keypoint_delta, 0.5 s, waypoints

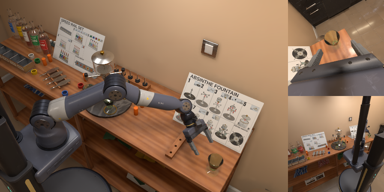R 285 1132 791, 47 72 -51, -74 -1 -68, 96. Base. Camera 1290, 0 71 71, 100 0 0

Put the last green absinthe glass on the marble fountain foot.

R514507465509495540544496508 B500500500
